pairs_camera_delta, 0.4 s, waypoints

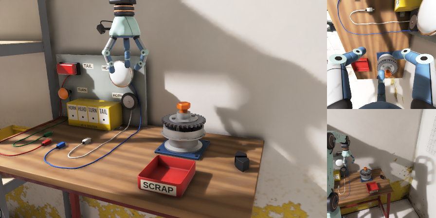R -113 -129 855, 1 96 27, 83 -16 54, 65, tips 0 -48 147, 31 18 139, -31 18 139. Camera 365, -1 -96 -28

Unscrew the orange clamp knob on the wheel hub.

position x=+55 y=+11 z=-11 rotation rx=+0.4 ry=+35.8 rz=+9.6 grip=-19 thumb thumb_x=+0 thumb_y=+17 thumb_z=-8 index index_x=-7 index_y=-4 index_z=-6 middle middle_x=+7 middle_y=-4 middle_z=-6
